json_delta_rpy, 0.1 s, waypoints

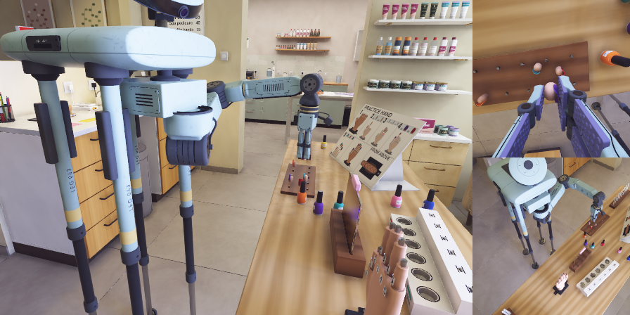R 477 366 139, 0 1 -100, 0 -100 -1, 18. Base. Camera 655 -613 451, -40 86 -33, 90 43 2

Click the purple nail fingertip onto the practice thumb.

{"arm": {"position": {"x": 19.4, "y": -51.1, "z": 14.0}, "rotation": {"roll": -0.6, "pitch": -0.4, "yaw": -9.0}, "grip": 0.00}, "base": {"forward": 0.1, "left": 0.0, "turn_left": 0.0}}
